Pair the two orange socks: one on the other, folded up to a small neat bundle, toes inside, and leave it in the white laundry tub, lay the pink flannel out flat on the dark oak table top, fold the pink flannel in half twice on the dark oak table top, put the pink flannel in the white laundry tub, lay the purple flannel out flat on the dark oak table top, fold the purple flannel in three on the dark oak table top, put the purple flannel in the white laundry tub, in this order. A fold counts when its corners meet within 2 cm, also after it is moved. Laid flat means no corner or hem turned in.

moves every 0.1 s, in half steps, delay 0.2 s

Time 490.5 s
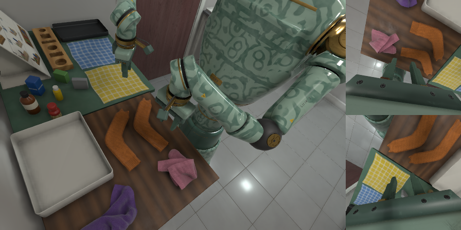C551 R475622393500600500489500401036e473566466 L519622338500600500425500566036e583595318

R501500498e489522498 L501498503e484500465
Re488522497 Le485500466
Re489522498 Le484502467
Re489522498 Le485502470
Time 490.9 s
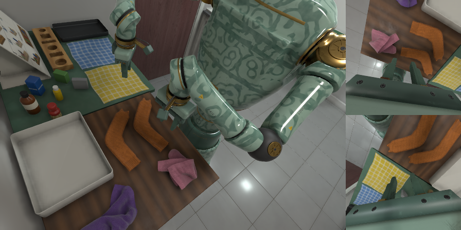C551 R475622393500600500489500401036e471571466 L519622338499600500425500566036e580595310

Re489522498 Le484502472
R500500500e489522496 L502500501e485502475
Re489522496 Le487502476
R500500500e490518497 Le488500481
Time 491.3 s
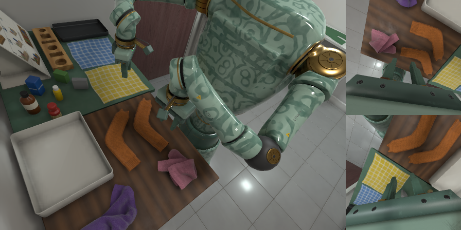C551 R475623393500600500489500401036e469576465 L519622338499600500425500566036e577596304

Re493514496 Le489500487
Re495512497 Le492502490
R500500500e495510497 L502502501e493502491
Re497508498 L500502500e495502492
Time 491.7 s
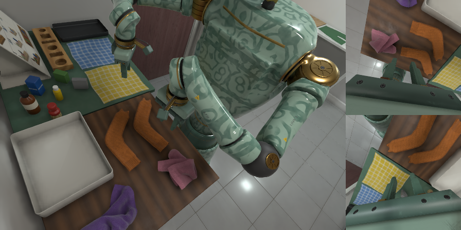C551 R475623393500600500489500401036e467579465 L519622338500600500425500566036e574596301

R500502500 Le498502496
hold
hold
hold
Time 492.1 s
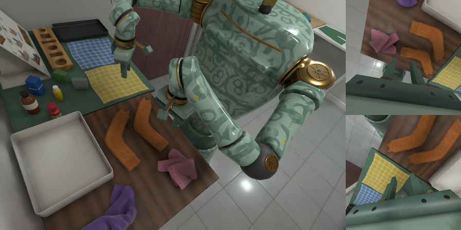C551 R474623393500600500489500401036e467580464 L518623338500600500425500566036e574596299

hold
R500504500 L502504501e502486489
R500516500e496500500 L502516501501502498500e504456470
R500532500501502498500e491508499 L499534502e503444460
R500546500e490522501 L497546501e500452465
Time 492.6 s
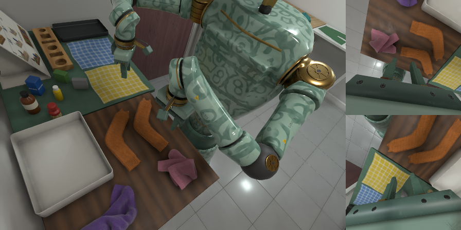C551 R474623393500600500489500401036e466580464 L519623338500600500425500566036e574595299

R500556500e490532501 L498554499e499468474
R500548500e491532499 L500548500502500501500e498484480
R502538501e489532498 L502540501e495496485
R502538501e489536498 L502538501e491500488
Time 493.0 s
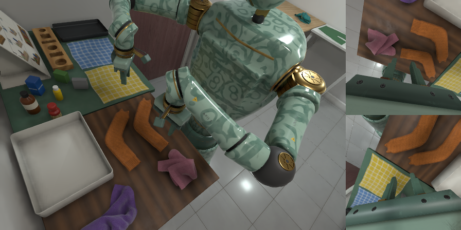C551 R474634393501600500489501401036e464586464 L518634338501600500425501567036e574585291

R499542502e489538498 L502540501e490502489
R499542502e489538498 L501540503e489500491
R502538501e489536498 L501536503e490496494
R503526502e489530498 L502526501e490488497
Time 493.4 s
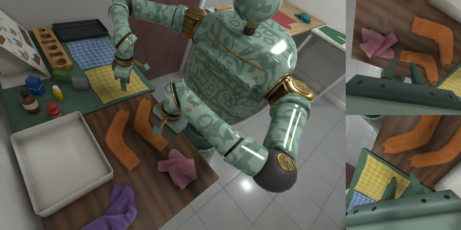C551 R474643393501600500489500401036e462594464 L518643338500600500425500566036e572585288

R502510501499500502500 L503512502e495476501
R502500501 Le497478505
L502496501
hold
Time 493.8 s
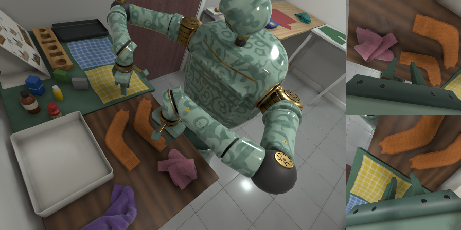C551 R474648393500600500489500401036e460598464 L518648338500600500425500566036e571581288

hold
R512510503 L501510505
R529520510503500499500 L503522514
R552538519504500498500 L503540523
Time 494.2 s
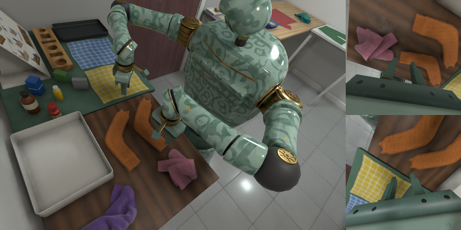C551 R475648393500600500489500401036e460598464 L518648338500600500425500566036e570581289

R569552525 L502554532
R577558527504498498500 L505560535499498502500
R575560526 L505562535
R560558520 L504560525500500500500
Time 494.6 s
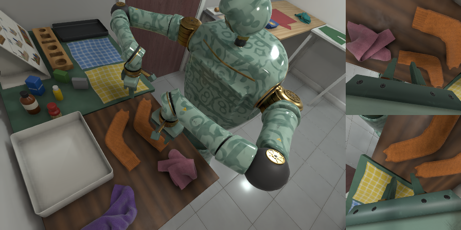C551 R486657397501600502489502401036e461604464 L519657343500600500425500566036e565587291

R540556515 L501558517e486548508
R519552507497500501500 L500552507
R508546502496500502500 L501546503
R502534501496500502500 L502534501
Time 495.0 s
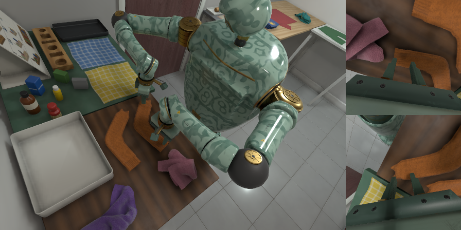C551 R497670400502600503490503401036e462612463 L519670348500600500425500566036e562596293

R500520500 L502522501
R499510502499500502500
hold
L498500499
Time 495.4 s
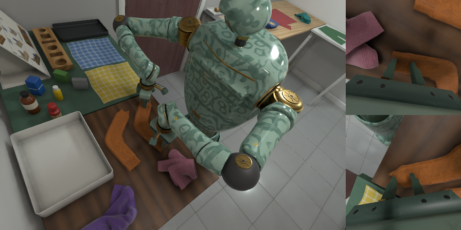C551 R498676400500600500490500401036e462614464 L520677349500600500425500566036e562600293

hold
L500500500
L500502500
L500506500
L500508500
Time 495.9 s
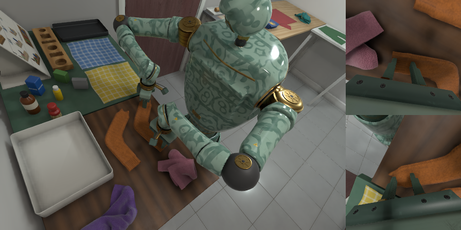C551 R498676400500600499490499401036e462614464 L519677348500600500425500566036e562600293

L500508500
L500508500
hold
hold
hold
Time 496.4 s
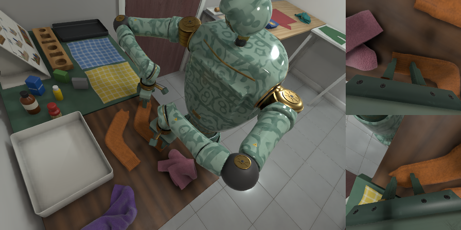C551 R498676400500600499490499401036e462614464 L519678348500600500425500566036e561601294

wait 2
R500508500503500499490 L500508500500500500490
R499508502503500499490 L500508500500500500490
R499508502503500499490 L500508500502500501490
R501506503503500499490 L500508500502500501490
R501506503503500499490 L500508500500500500490
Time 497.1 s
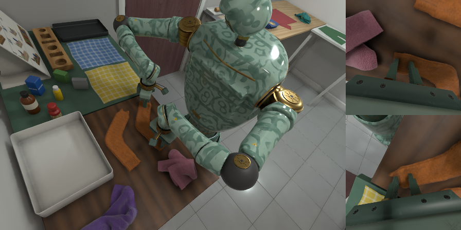C551 R498676400500600499490499401026e462614464 L519678348500600499425501566027e561601294

R500506504503500499492 L500508500500500500492
R500506504503500499492 L500508500500500500491
L500508500500500500495
hold
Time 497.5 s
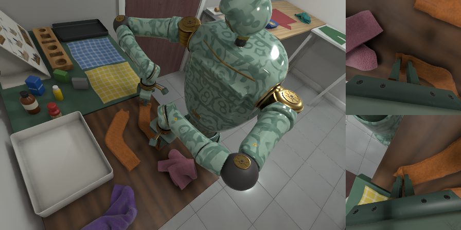C551 R498676400500600499490499400006e462614464 L519678349500600500425500566008e561601294

hold
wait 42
R497492501 L499492497
R494474499 L494474494
R487448490501502498495 L486448492
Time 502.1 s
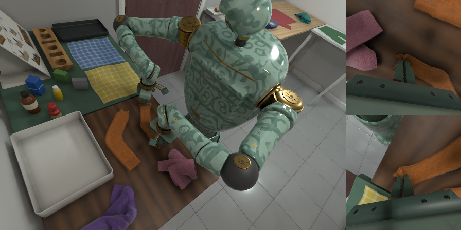C551 R498676400500600499490499400006e462614463 L519678349500600499425500566004e561600293

R480428483 L478428487
R463432469502502501500 L456430476500502500500
R446448454502502501500 L433446465
R428468441501504498500 L412466452500504500500
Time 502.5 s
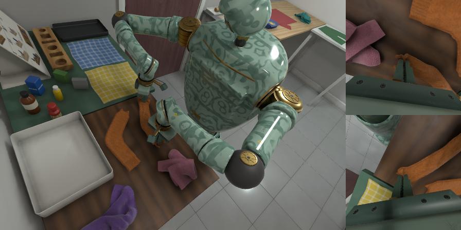C551 R494664398500600500489500401003e460607462 L515666346500600499425500566004e562592293

R419484433500504500500 L402480446
R414496433499504502500 L398494441502504501500
R415504435499504502500 L400504441501504503500
R431518447 L419518449
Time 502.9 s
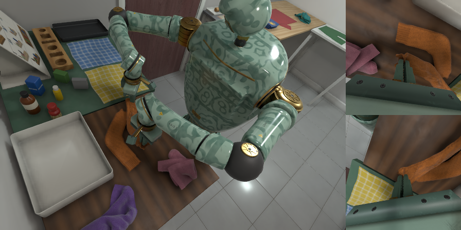C551 R479657385501600501487501401003e459603453 L496659335501600500427500568004e556592299

R454532463499502502500 L445530463499502502500
R488546486 L482546483
R516552505 L514554497
R530550516 L531552502
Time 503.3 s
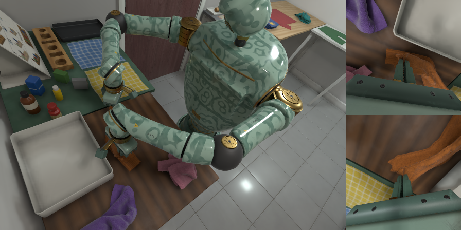C551 R466662374501600501484501401003e459605447 L481663325501600501428500569004e551599305

R532542517 L533542503
R522530513 L524530503
R512518507 L513520501
R505508503 L506508501
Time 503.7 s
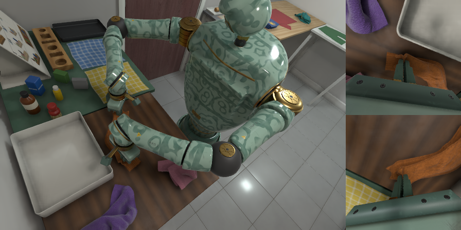C551 R471671377500600500484500401003e459610448 L486673326500600500428500570004e554603302

hold
hold
hold
hold
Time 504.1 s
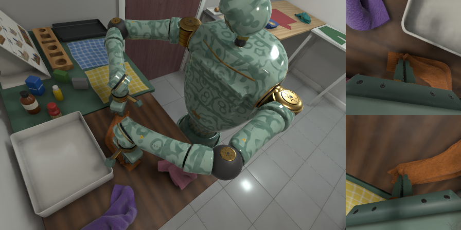C551 R472674377500600500484500401003e460611449 L488676326500600500428500570004e555604301

R502500501500500500540 L500500500500500500540
R502498501500500500540 L500498500500500500540
R500498500500500500540 L502498501500500500532
R500498500500500500518
hold
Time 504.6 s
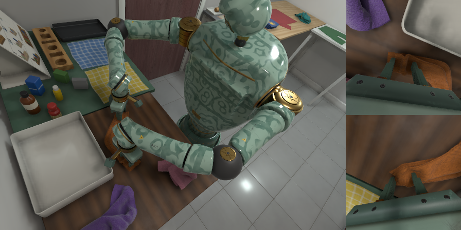C551 R472673377501600500484500401057e460611449 L488675326500600501428500570046e555604301

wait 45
L500496500
R502498501 L501490498
R501492503 L505480496
R501486503 L510468492
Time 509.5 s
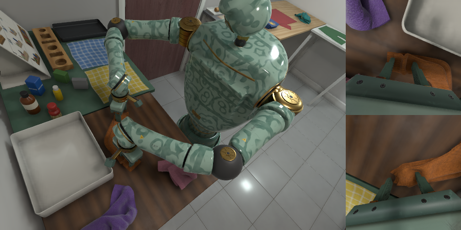C551 R472673377501600500484500401062e460611449 L488675326500600501428500570046e555604300

R502482504497500501500 L517460487
R506482506495500501500 L525456478
R508490507492500502500 L533454468
R510504503487500502500 L540456464
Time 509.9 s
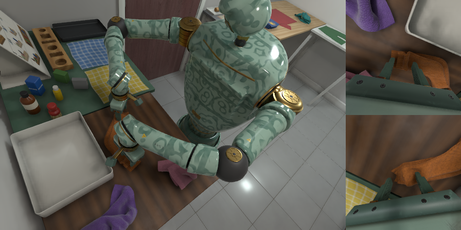C551 R473671378500600499484499401062e459609451 L491668323500600500428499570046e558599296

R509516501487500502500 L541458462
R505524499492500502500 L539460462
R503524499495500501500 L533468468
R502518501 L525478478
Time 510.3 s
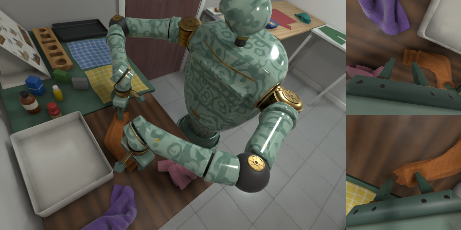C551 R474672379499600491485491402062e460612455 L499659316499600501428499570046e568593289

R501510503 L514486488
L508492495
hold
hold
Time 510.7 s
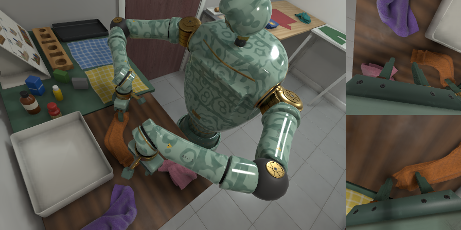C551 R474675378498599489485489402061e461613456 L503655311500600501428499570046e572591286

L499500502
hold
hold
hold
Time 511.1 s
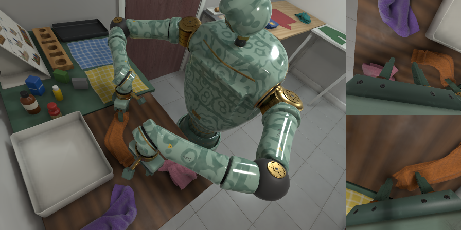C551 R474675378498599489485489402061e461613455 L503655311500600501428500569046e571591286

L499498502
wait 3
R501506503500500500460
R501506503500500500460
R501504498500500500460
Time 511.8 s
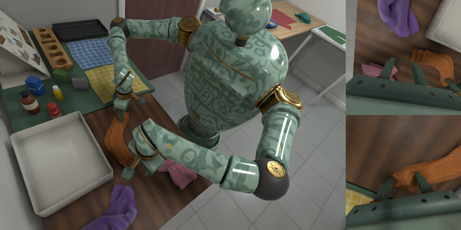C551 R474675379498599490484490402053e461613456 L503655311500600501428500570046e571591286

R502506501501500498490
R501506503501500498494
R502506504501500498494
hold
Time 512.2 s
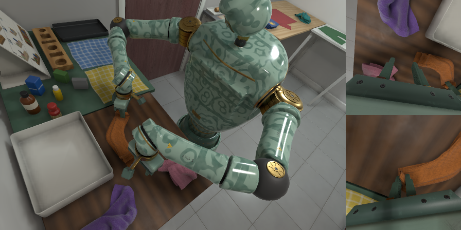C551 R474675378498599489485489402007e461613455 L503655311500600501428500570046e571591286

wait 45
R501494498507498500500
R501480491510496499500
R500458472513492498500
R501440456515486498500
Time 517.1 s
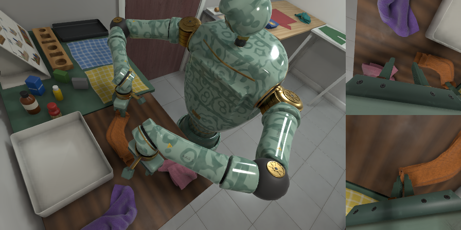C551 R474674378499600491485491401006e460612453 L503655312500600501428500569046e571591286

R501434436511480497500
R502444422505474499500
R504468411502470501500
R503496409500470500500
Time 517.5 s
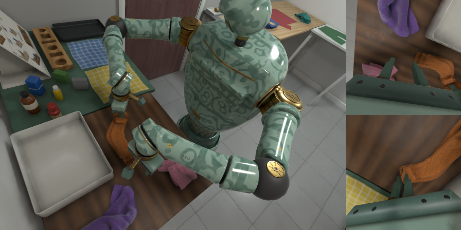C551 R475662367501600500497500400006e459603436 L503655311500600501428500569046e571590286

R502524415498474499500e522516420
R503542429498476499500
R502550450497482501500
R502550466497488501490
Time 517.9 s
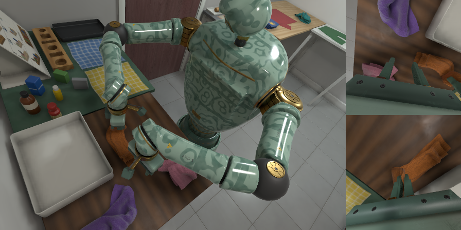C551 R476663348501600501518501402006e464605418 L503655311500600501428500569046e571591286

R502538480497494501500
R502524492
R501512498499498502500
hold
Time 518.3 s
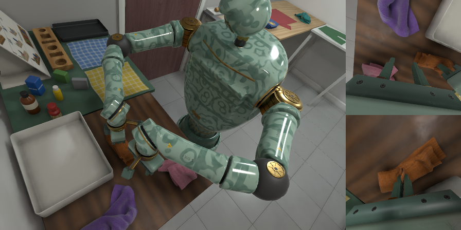C551 R476671341500600501526500403005e467609413 L503655311500600501428500570046e571591286

hold
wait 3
R499496497500500500527
R500492493 L502500501
R501478491
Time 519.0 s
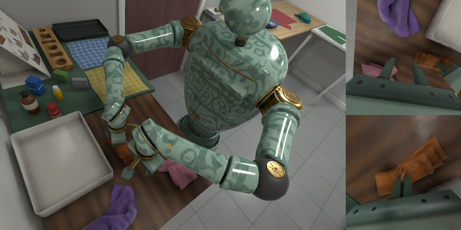C551 R476673341500600500526500404005e467609413 L503655311500600501428500569046e571591286

R501462494500502500500
R498450508498510499500 L500500500
R493448524497520498500
R487454548496536495500 L500502504
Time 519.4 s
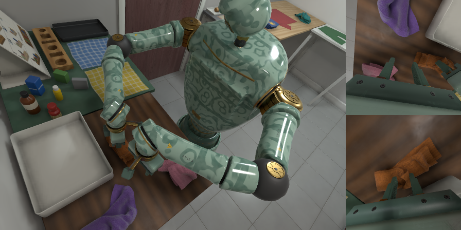C551 R476667340500600500525500403032e466605413 L503655311500600501428500569046e571591286

R484466570495550492500 L498506508501500503500
R480474581493558491500e475516601 L488514521502500504500
R479476585494560490500 L478522533506500506500
R478476587496562488500 L470534547508500510500
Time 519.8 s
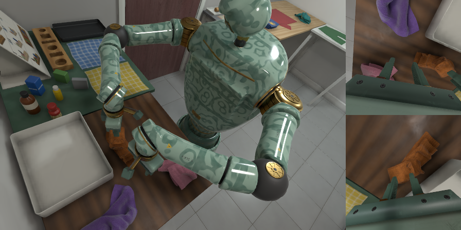C551 R473658352504600495495495400032e461605429 L503656312499600501428498569046e570592287

R479476585498562487500 L466542554510500511500
R479478585499562486500 L470542550510502511500
R479476585499562486500 L477540538507500509500
R480476584500560484500 L487538522504500505500
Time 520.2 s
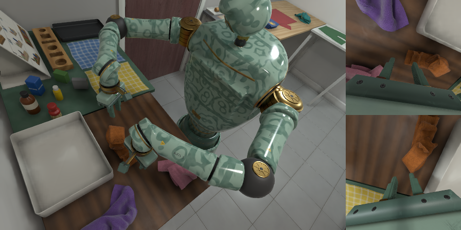C551 R467653370510599488451494413032e459607452 L496664322493599507429490569046e566599290

R479476583501560482500 L495538509
R478478580501558482500 L499538502
R481478575501552482500 L500534500
R487484557501540487500 L502524501
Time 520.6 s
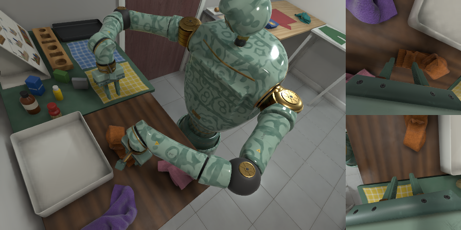C551 R462648388516597481417502444032e463606473 L493673326490599510429486569046e564605292

R492490537501526491500 L502516501
R497494517503512495500
hold
hold
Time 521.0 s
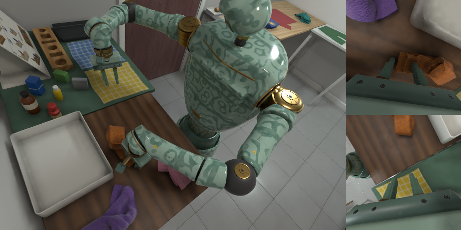C551 R459645399519595476406511467032e467604482 L493677327490599510429486569046e564608292

hold
R500500500
hold
L501502498501500503460
L501502498501500503460
L500502500500500500460
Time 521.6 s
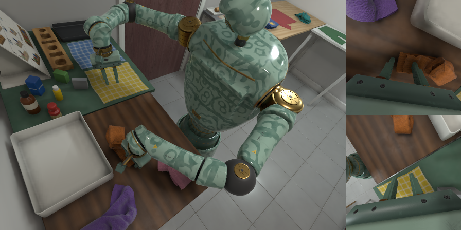C551 R459645400520595477406511467032e467604482 L493677327490599510429486569046e564608292

L499498502500500500488
hold
hold
hold
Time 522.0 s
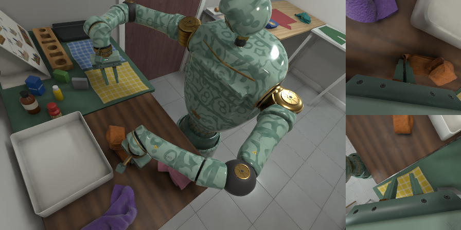C551 R459645400520595477406511467032e467604482 L493678327489599510429486569004e564608292

hold
L498490503496500495500
L496476507492500490500
L488456516485502486500
L480438525481506484500
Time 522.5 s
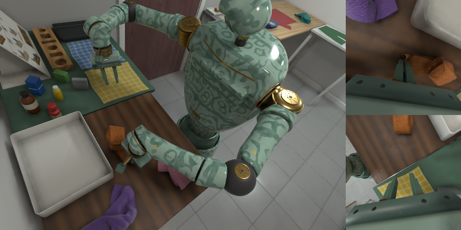C551 R459645399520595477406511467032e467604482 L493676327492599508429488569004e562606294

L469428537482508483500
L460432548484508484500
L451452559485510486500
L447478566486512489500
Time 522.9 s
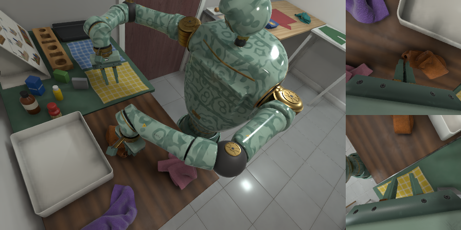C551 R459645399520595477406511467032e467604482 L488665332502600498431503572004e552597303

L447510566486512496500
L451538559489510503500
L462550545493508508500
L472552532494508510500
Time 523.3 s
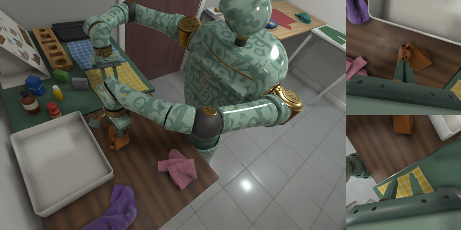C551 R459645400520595477406511467032e467604482 L477659345510599487437517576004e539595326

L483540518496506511500
L492526509
L498512503
L499504502
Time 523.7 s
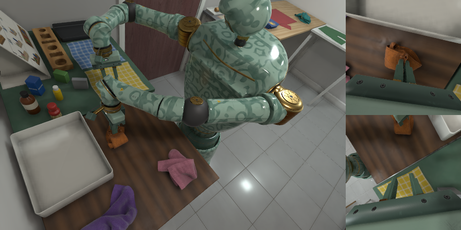C551 R459645400520595477406511467032e467604482 L470670353503598481441517579004e536603339

hold
hold
hold
hold
